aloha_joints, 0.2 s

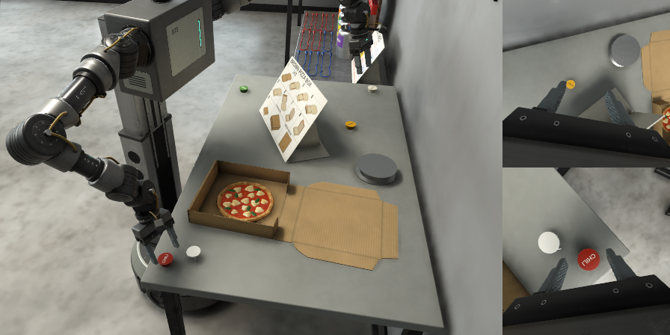R joints 69 83 -125 120 -19 -39 -61, 320 -498 53, 33 -9 -94, -25 -97 0, 72. L joints 111 46 -118 77 -63 11 -68, 651 432 322, 30 -6 -95, -20 -98 0, 72. Torso joints 846. Base. Camera 909 -1116 1022, -34 70 -62, 90 43 0
[1.936, 0.803, -2.064, 1.348, -1.107, 0.191, -1.188, 0.65, 1.205, 1.443, -2.182, 2.095, -0.337, -0.673, -1.063, 0.65, 0.846, 0.000, 0.000, 0.000]

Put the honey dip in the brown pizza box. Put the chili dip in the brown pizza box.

[1.852, 0.841, -2.066, 1.321, -1.028, 0.131, -1.175, 0.65, 1.205, 1.443, -2.182, 2.095, -0.338, -0.672, -1.063, 0.65, 0.846, 0.000, 0.000, 0.000]
